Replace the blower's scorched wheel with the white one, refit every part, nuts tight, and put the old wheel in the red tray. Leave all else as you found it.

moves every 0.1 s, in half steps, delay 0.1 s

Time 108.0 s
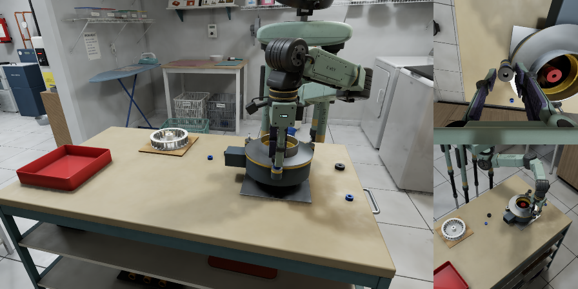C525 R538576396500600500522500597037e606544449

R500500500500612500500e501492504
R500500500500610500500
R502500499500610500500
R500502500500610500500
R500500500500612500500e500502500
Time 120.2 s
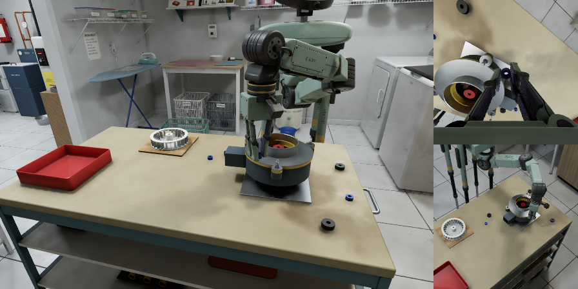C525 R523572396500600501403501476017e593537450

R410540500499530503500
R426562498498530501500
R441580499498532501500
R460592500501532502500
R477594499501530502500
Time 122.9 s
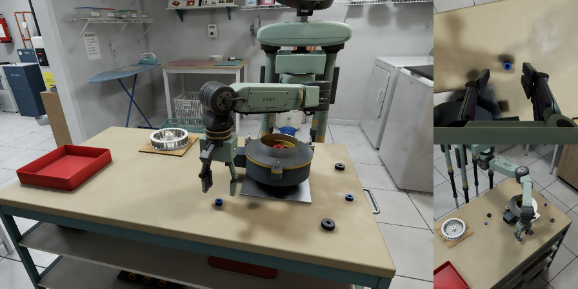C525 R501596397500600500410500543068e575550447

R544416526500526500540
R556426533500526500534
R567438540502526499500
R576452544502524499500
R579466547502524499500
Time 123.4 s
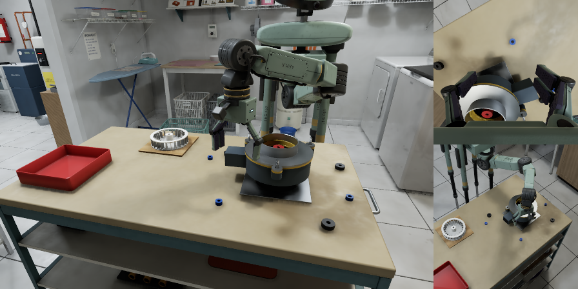C525 R514575405500600499423500564112e589539449

R584476549502524499500
R587484551502526499500
R584492549502526499500
R574502544502524499500
R556512533502524499500
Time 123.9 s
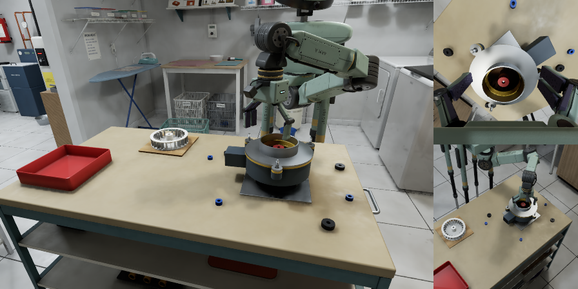C525 R537568418499600499441501580120e615537454

R533514519502518499500
R513510509504508499500
hold
hold
hold
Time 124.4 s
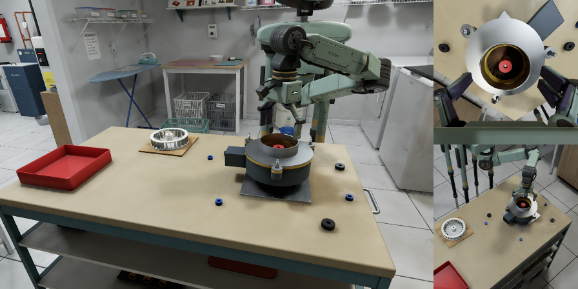C525 R545570423500600500452500587120e623539457

R501528497e506520494
R501554497
R500560500
R500544500
R500524500
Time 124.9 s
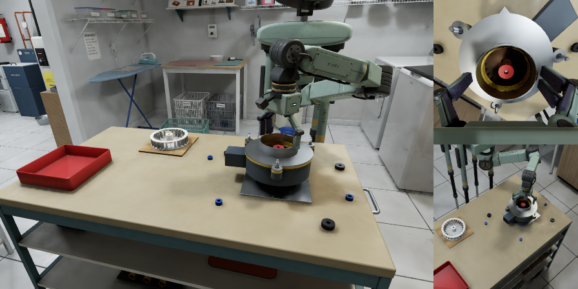C525 R545581423500600501451500587120e626545455

R500508500
hold
R500500500500500500479
hold
hold
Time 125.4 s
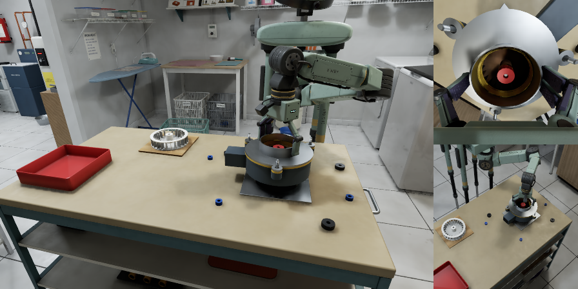C525 R545582423500600500451500587118e626546455

hold
hold
hold
hold
hold
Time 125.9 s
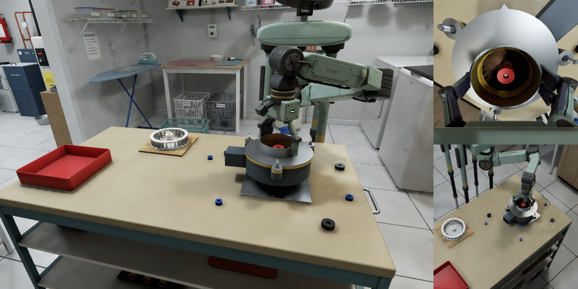C525 R545582423500600501451499587111e626546455

hold
hold
R500484500
R500468500
R500458500
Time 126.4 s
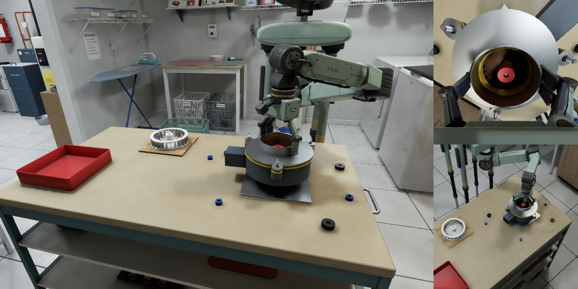C525 R545581423500600501451499587111e626546455

R499456504498502501500
R497462524497508499500
R494470548500512500500
R492482576500514500500
R491492593500514500500
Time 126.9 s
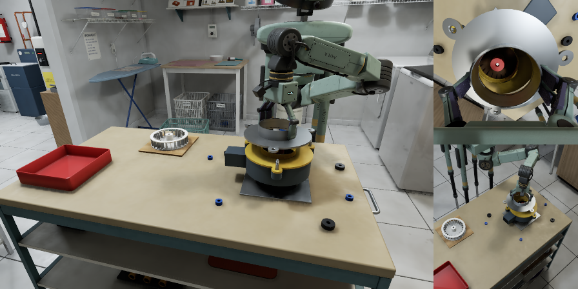C525 R544571430500600500457500590111e625540457

R489498602502514499500
R490500604502516499500
R488500604502516499500
R488498604502514499500
R488498604502514499500
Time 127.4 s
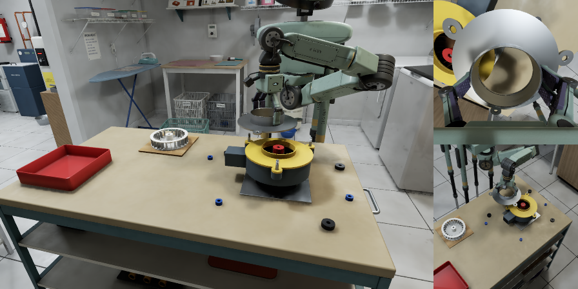C525 R541571458500600499470501595111e627538459

R489500602503516501500
R491514580503516501500
R494534554502516499500e487516485
R496564535502514499500
R496590522502514499500
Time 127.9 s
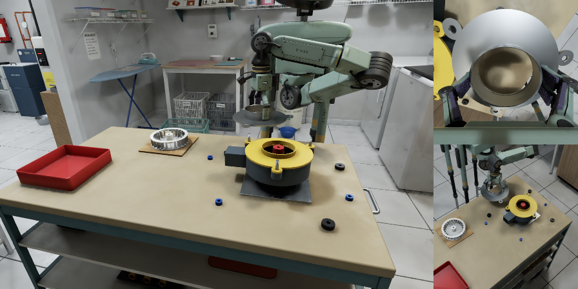C525 R539577479500600499485501599111e624536459

R500598513502516499500
R500598508501516502500
R499588504501514502500
R501574502500514500500
R500554500500510500500
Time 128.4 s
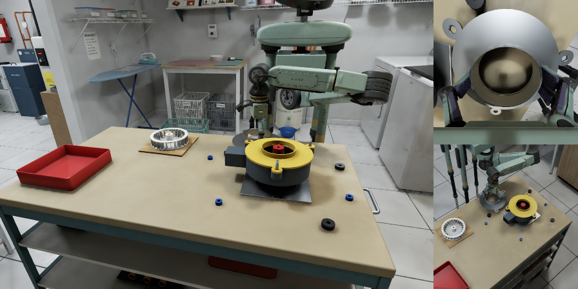C525 R539603482500600500499500600111e624548454

R500530500
R500512500
R500502500500500500500
hold
hold
R500502500500500500510
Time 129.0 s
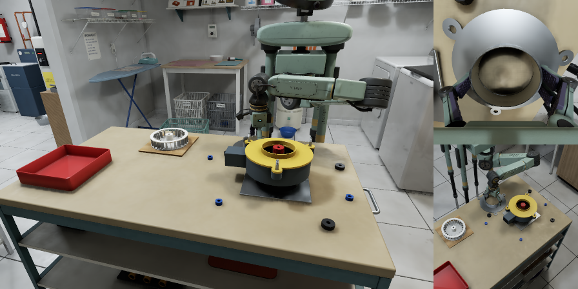C525 R539609482500600500502500600111e624553452

hold
hold
hold
R500486500
R500464500
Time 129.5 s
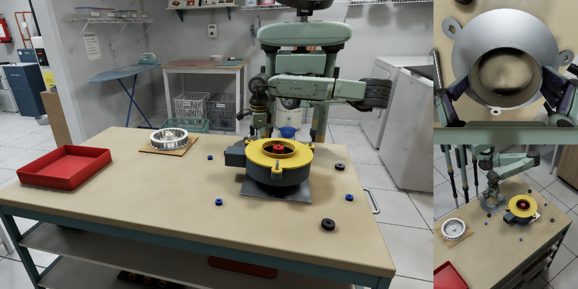C525 R538608482500600501502499600120e624552452

R500440494498506501500
R502420487500518500500
R503414470500528500500
R507420448499532498500e507480510
R507434429499530498500e513474515
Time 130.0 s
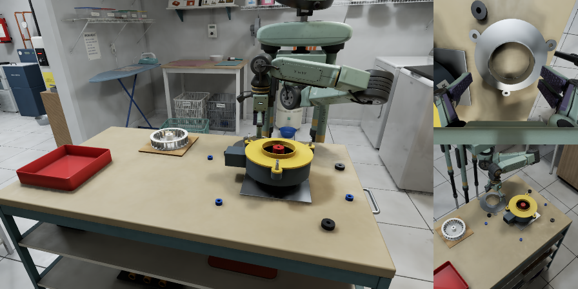C525 R539588475500600500520500598120e625547455

R508446416500530500500e512484511
R509458407500532500500e515482514
R512470402500532500500e507490508
R511478398497530499500e502488506
R510484396497530499500e499486504
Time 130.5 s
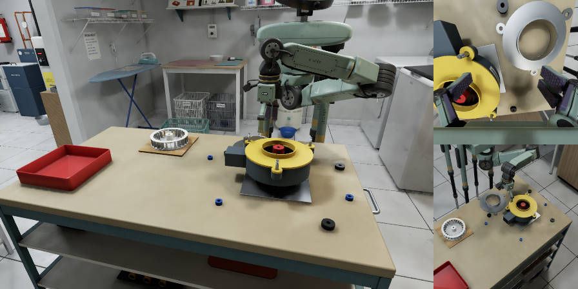C525 R542578453500600501545499589120e628544457

R510490396498532501500e493498498
R511494398498532501500e491496497
R512498409498530501500e489488499
R509500426497530499500e486494496
R505502455497524499500
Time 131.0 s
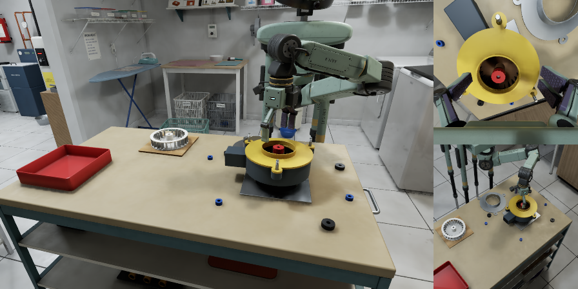C525 R545575425500600501571499571120e625541457

R502502479
R501500496498502501500
hold
hold
R497520499
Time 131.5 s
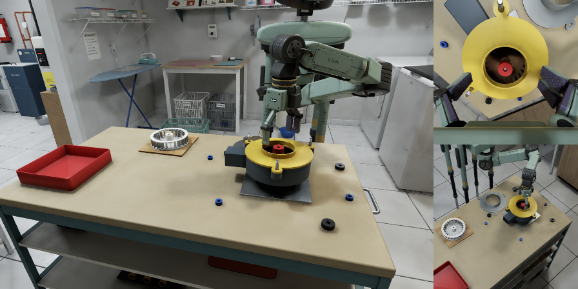C525 R545575423500600500574500567120e625542456

R497538499
R499542498
R500532500
R501516502
hold
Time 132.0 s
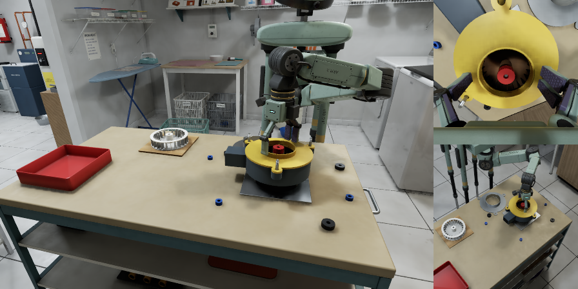C525 R545584423500600500574500567120e626546455

hold
R500500500500500500469
hold
hold
hold
hold
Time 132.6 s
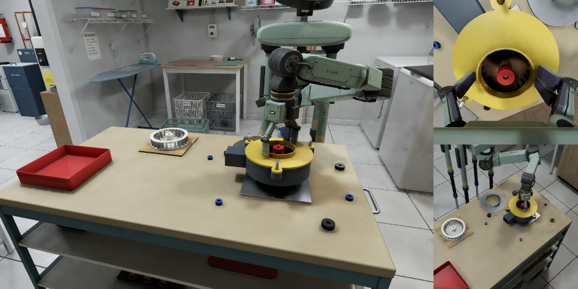C525 R545584423500600500574500567108e626546455

hold
hold
hold
hold
hold
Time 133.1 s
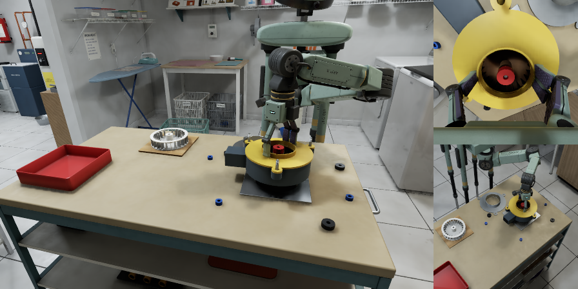C525 R545584423500600500574500567101e626546455

R500484500
R499466498
R500456500
R498454501
R487454500500496500500
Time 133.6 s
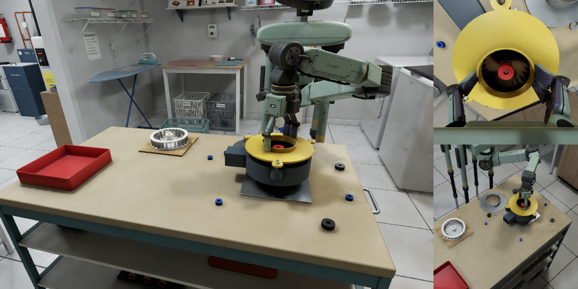C525 R545578423500600500574500567100e625543456

R470454499500490500500
R436468497500488500500
R408486495500486500500
R391498494498486501500
R387498493498488501500
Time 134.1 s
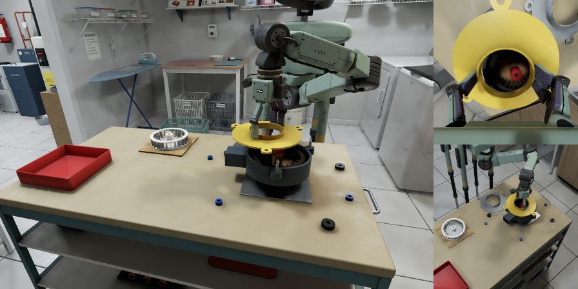C525 R529569422500600501567499574100e606536452

R387498493498488501500
R387500493498486501500
R389502494498486501500
R389500494499486503500
R385500494499486503500
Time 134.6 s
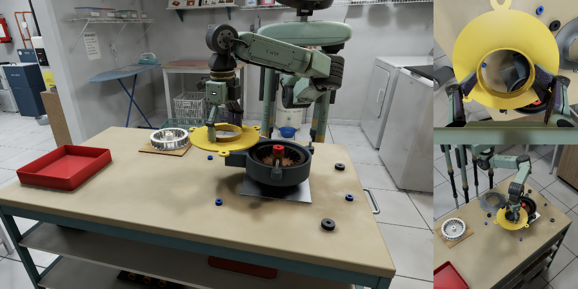C525 R502568420501600501558499581100e581535451

R389502492498486501500
R412514494496486501500
R443530497496488501500
R472564496498488501500
R486598496500486500500
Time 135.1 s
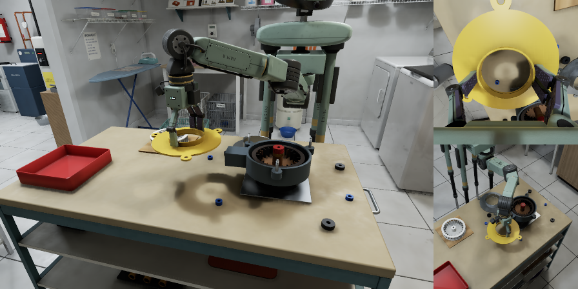C525 R476573419501600500546500589100e553540457

R497612497501486502500
R498612501501486502500
R500600500501486502500
R500588500500488500500
R500562500500492500500
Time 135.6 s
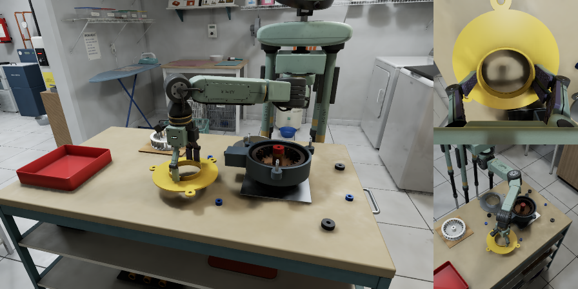C525 R475600418500600500535500594100e558551451

R500540500500494500500
R500514500
R500504500
hold
hold
R500502500500500500519
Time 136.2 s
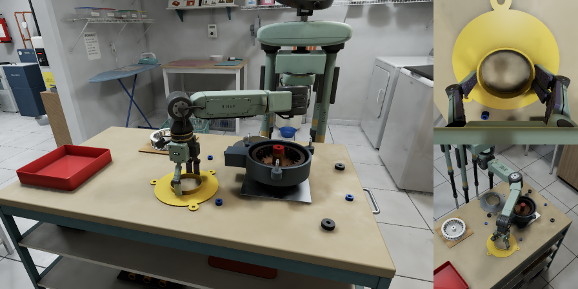C525 R475609418500600500531500595100e559555449

hold
hold
hold
hold
hold
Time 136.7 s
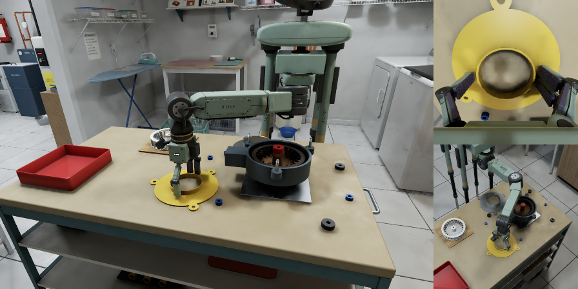C525 R475609418500600500531500595119e559555449

R500486500
R500464500
R504438501500516500500
R515416500500546500500
R532410501500566500500
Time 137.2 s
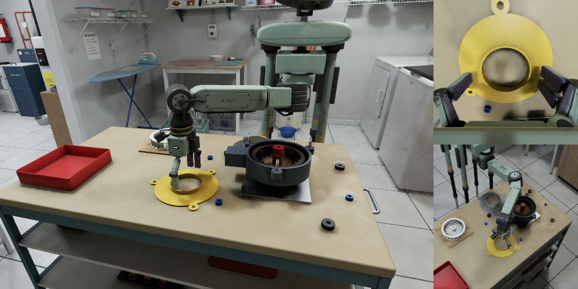C525 R475600419500600500540500592120e560550451

R551416503500574500500
R571428505500576500460
R583444506500574500460
R594456505501576497460
R598468505501574497460
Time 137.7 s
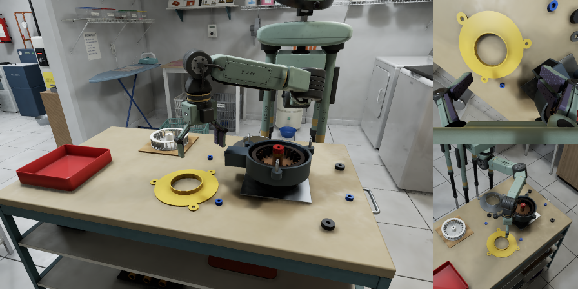C525 R490581419499600499586501551116e573542449

R598478505502574499460
R602484506502574499460
R604488506502574499460
R606492505501576497462e598504512
R602496506501576497500e594494521
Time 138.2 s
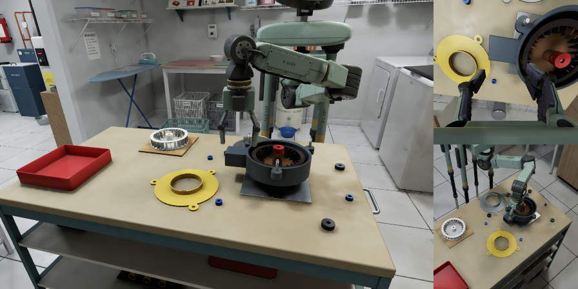C525 R518574421499600500598501482074e599543449

R600500507501574497500e591506522
R590506506502576499500e579514520
R568514502502574499500e563506520
R544514501499558498500e540504515
R518506503499528498500e514504506
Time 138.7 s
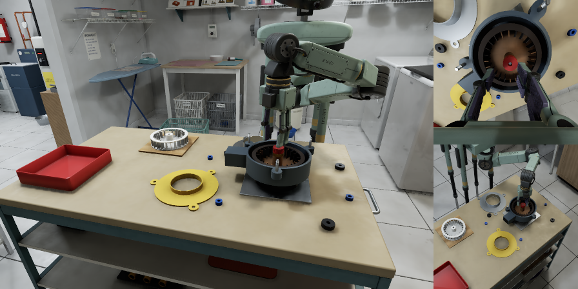C525 R544576422500600500558500419045e624544455

hold
hold
hold
R499514498
R499528498
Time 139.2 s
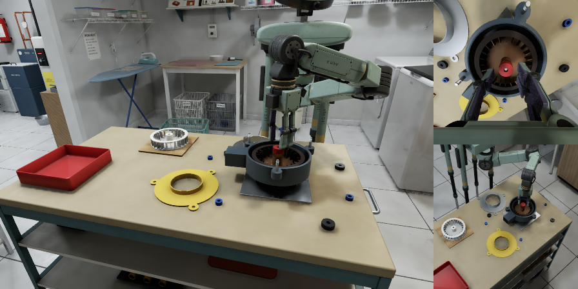C525 R545576423500600499552499415045e624544455

R500528500
R500520500
R500510500
hold
hold
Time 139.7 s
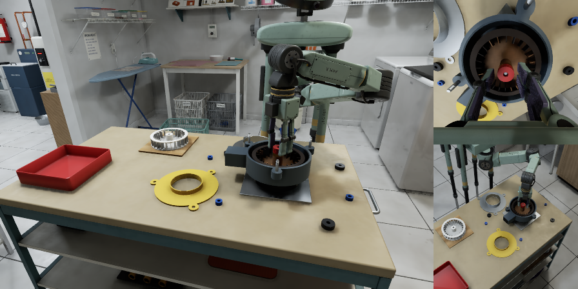C525 R545581423500600500552499415045e625547454

R502500499500500500474
hold
R500502500
hold
hold
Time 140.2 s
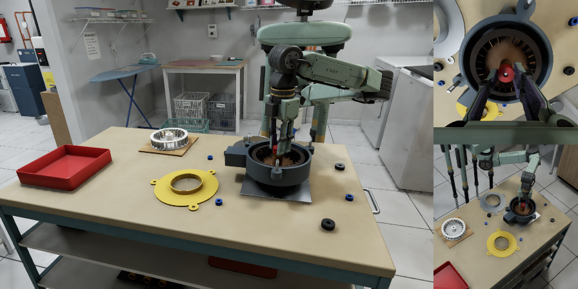C525 R545582423500600500552500415030e625547454

hold
hold
hold
hold
hold
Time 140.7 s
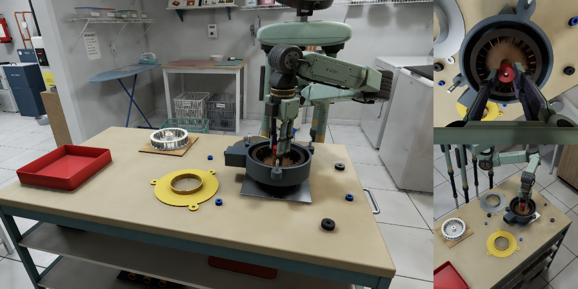C525 R545582423500600500552500415029e625547454

R501500497500454500500
R501500497500406500500
R501500497500388500500
R502500499500386500500e503460518
R500500500500386500500
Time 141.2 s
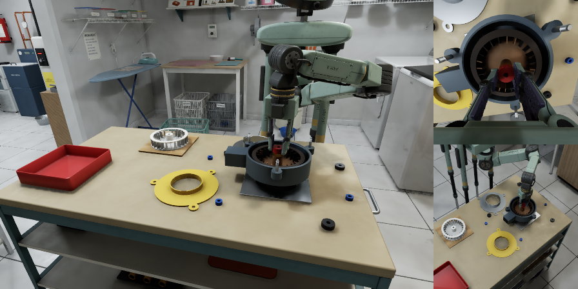C525 R545582423500600500596500472029e626541457

R500500500500386500500
R500500500500386500500e500486506
R500500500500388500500
R500500500500390500500e500502500
R500500500500388500500
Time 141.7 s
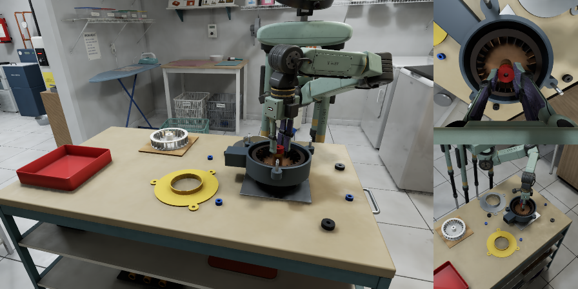C525 R545582423500600500578500562029e626536460

R500500500500388500500e500500500
R500500500500390500500e500498500
R498500501500388500500e499502498
R498500501500388500500e500500500
R498500501500390500500e499504498
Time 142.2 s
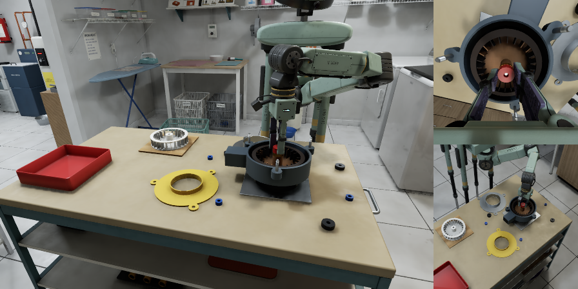C525 R545581423500600500484500599029e626536460

R498500501500390500500e500500500
R498500501500390500500e499502498
R498500501500392500500e500498500
R498500501500388500500e500502500
R497500499500388500500e500500500
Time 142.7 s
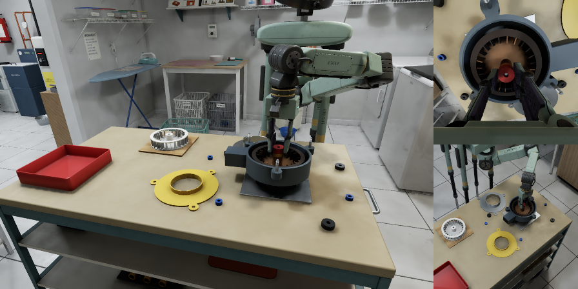C525 R545581423500600500404500527029e626536460

R497500499500388500500e499502498
R497500499498390501500e500498500
R497500499500390500500e500500500
R497500499500390500500e498498501
R497500499500390500500e500502500
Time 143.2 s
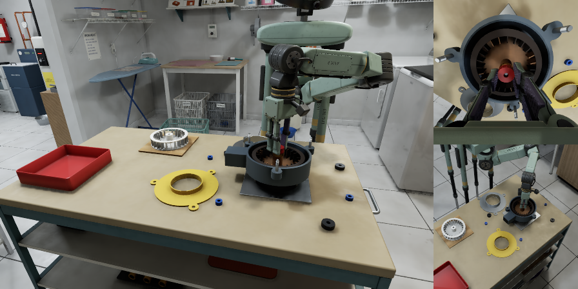C525 R545581423500600500429500429029e626536460

R499500498500390500500e498498501
R499500498500388500500
R499500498500398500500e496470514
R499500498499436498500
R499500498500478500500
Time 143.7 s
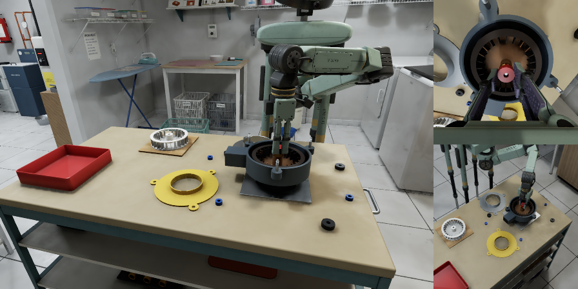C525 R545581423500600500510500401029e626531462

R499500498500496500500
hold
R499500498500500500510
hold
hold
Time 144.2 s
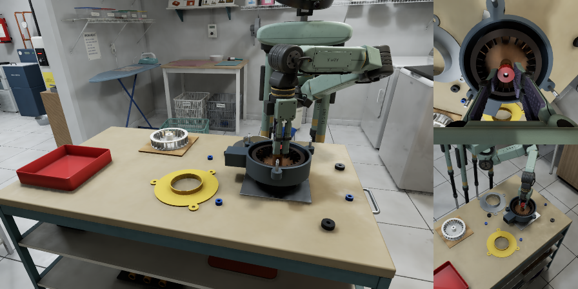C525 R545581423500600500513500401036e626531462

hold
R500500500500508500500
R500500500500548500500
R500500500500588500500
R500502500500608500500
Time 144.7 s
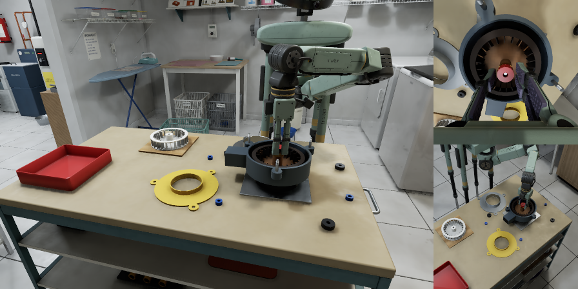C525 R545581423500600500489500401039e626533461

R500500500500612500500
R500500500500610500500e499540482
R500500500500610500500
R500500500500610500500
R500500500500610500500e499508496
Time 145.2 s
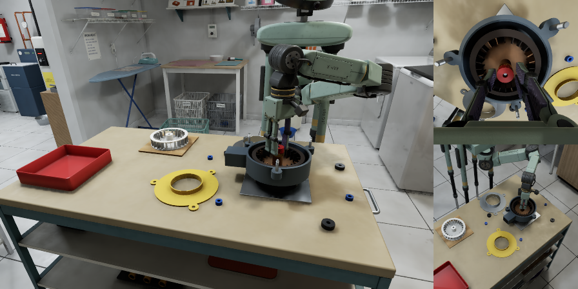C525 R545581423500600500405500470039e625544456

R500502500500610500500
R502500499498610501500e503498501
R500500500500610500500e503494503
R501498502500610500500e497500499
R500500500500612500500e500500500
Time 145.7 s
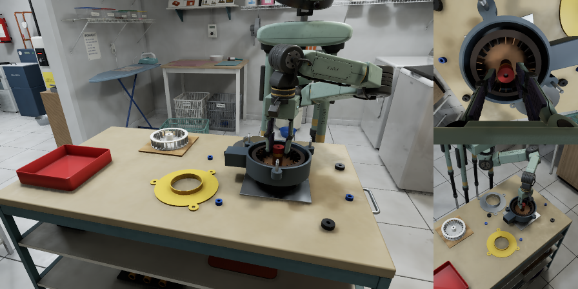C525 R545581423500600500419500558039e626544456

R500502500500612500500
R500500500500610500500e501494502
R500500500500612500500
R500498500500610500500e501496502
R500502500500612500500e501496502
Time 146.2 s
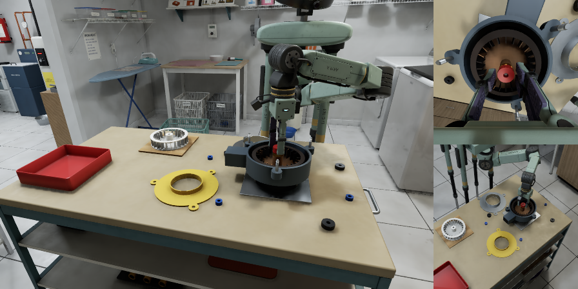C525 R545581423500600500510500599039e625545455

R502500499500610500500
R500500500500610500500e500502500
R499500498500610500500e501498502
R500498500500610500500e501496502
R500500500500612500500e500498500
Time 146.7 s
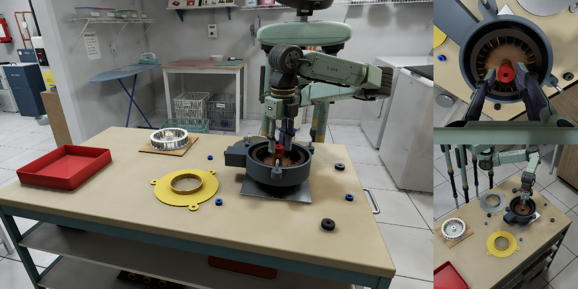C525 R545581423500600500591500541039e625545455

R500500500500610500500e499504498
R500500500500610500500e501498502
R500500500500612500500
R500500500500610500500
R500500500500602500500e498512494
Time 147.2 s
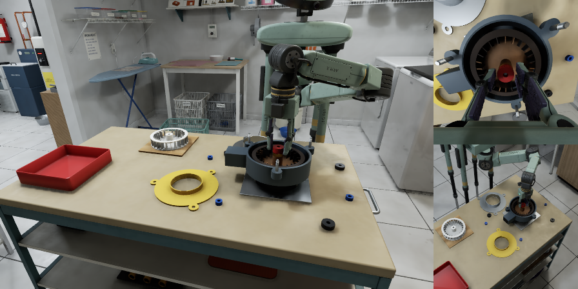C525 R545581423500600500581500442039e625546455

R500502500500564500500
hold
hold
R500500500500500500500
hold
R500500500500500500480
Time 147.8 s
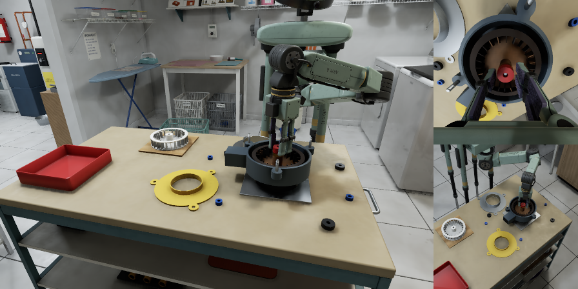C525 R545581423500600500553500415039e625548454

R500500500
hold
hold
hold
hold
